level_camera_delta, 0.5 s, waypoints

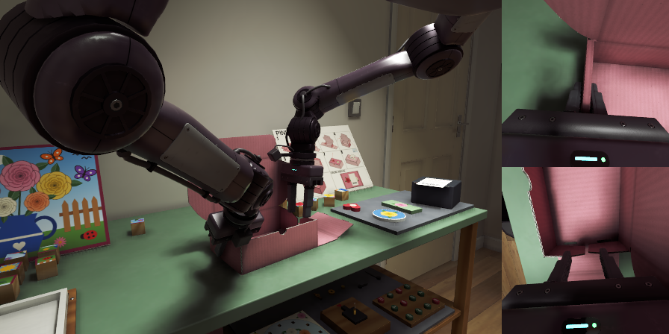R 118 248 740, -8 99 -8, -55 3 83, 47. L -72 296 628, -33 81 49, 83 0 55, 13. Base. Camera 323, -1 17 99, 100 3 0

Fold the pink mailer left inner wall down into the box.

R503517500499500499506 L501501500495499497502 B500500500
